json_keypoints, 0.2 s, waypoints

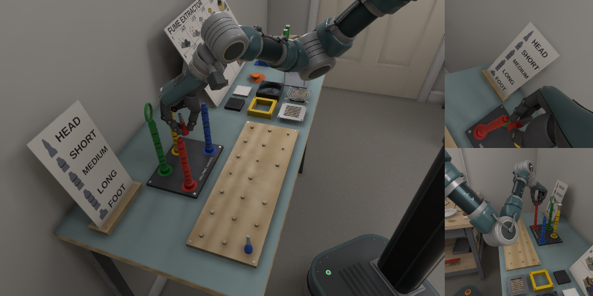R 546 -268 1022, 0 -1 -100, 94 -33 0, 8, tips 14 35 124, 23 57 126, 6 58 125, -10 43 56, -22 41 51. Base. Camera 639 293 1487, -22 -69 -69, -93 36 -7
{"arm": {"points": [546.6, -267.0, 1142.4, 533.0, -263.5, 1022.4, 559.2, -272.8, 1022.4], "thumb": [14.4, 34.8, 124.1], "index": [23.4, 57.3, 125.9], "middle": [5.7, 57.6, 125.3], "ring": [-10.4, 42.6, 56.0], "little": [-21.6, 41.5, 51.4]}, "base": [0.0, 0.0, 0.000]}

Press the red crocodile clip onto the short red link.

{"arm": {"points": [561.5, -258.0, 1144.2, 552.4, -255.6, 1024.2, 571.2, -262.2, 1024.3], "thumb": [17.6, 52.6, 118.0], "index": [21.8, 47.1, 122.2], "middle": [5.7, 49.6, 121.6], "ring": [-10.5, 42.3, 56.1], "little": [-21.0, 41.0, 51.7]}, "base": [0.1, 0.0, 0.000]}
